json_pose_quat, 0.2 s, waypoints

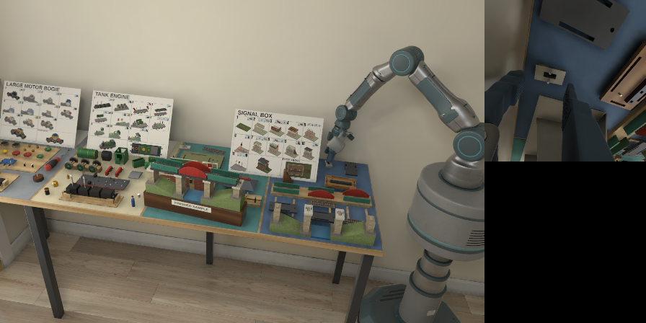R 488 359 51, -3 18 -98, -95 29 8, 66. Base. Camera -1169 1213 1102, 83 -21 -52, -21 -98 5
{"arm": {"position": [0.488, 0.359, 0.051], "rotation": [0.043, -0.591, 0.801, 0.084], "gripper": 0.066}, "base": [0.000, 0.000, 0.000]}

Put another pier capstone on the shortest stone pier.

{"arm": {"position": [0.487, 0.359, 0.047], "rotation": [0.043, -0.591, 0.802, 0.083]}, "base": [0.001, 0.000, 0.000]}
